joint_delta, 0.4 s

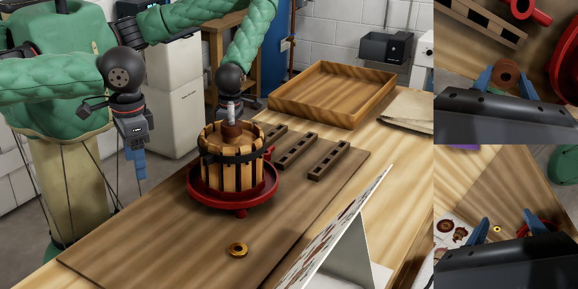R joints 115 49 -104 93 -74 95 -24, 818 -319 1114, 0 0 -100, -92 40 0, 74. L joints 117 41 -122 119 102 -69 90, 669 149 916, 0 0 -100, 34 -94 0, 54. Torso joints 573. Camera 1528 -812 1629, -60 63 -49, 73 68 -3

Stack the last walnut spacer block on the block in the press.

L544462553436589436467490 T501
